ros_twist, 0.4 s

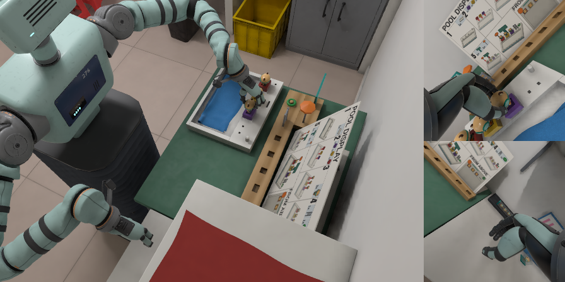R 424 -263 151, 0 0 -100, 100 0 0, 24, tips 12 21 104, 18 58 105, 4 58 105. L 505 295 98, -5 -2 -100, -100 0 5, 27, tips 13 -19 104, 18 -59 105, 3 -59 104. Base. Camera 755 -372 1056, -27 43 -86, 90 44 -6

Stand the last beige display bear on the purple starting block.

right_twist: {linear: {x: 0.000, y: 0.000, z: 0.000}, angular: {x: 0.00, y: 0.00, z: 0.00}}
right_gripper: {position: 0.025}
right_thumb: {thumb_x: 0.000, thumb_y: 0.000, thumb_z: 0.000}
right_index: {index_x: 0.000, index_y: 0.000, index_z: 0.000}
right_middle: {middle_x: 0.000, middle_y: 0.000, middle_z: 0.000}
left_twist: {linear: {x: 0.000, y: 0.001, z: -0.030}, angular: {x: 0.00, y: 0.00, z: 0.00}}
left_gripper: {position: 0.013}
left_thumb: {thumb_x: 0.000, thumb_y: 0.000, thumb_z: 0.000}
left_index: {index_x: 0.000, index_y: 0.000, index_z: 0.000}
left_middle: {middle_x: 0.000, middle_y: 0.000, middle_z: 0.000}
cmd_vel: {linear: {x: 0.000, y: 0.000}, angular: {z: 0.000}}
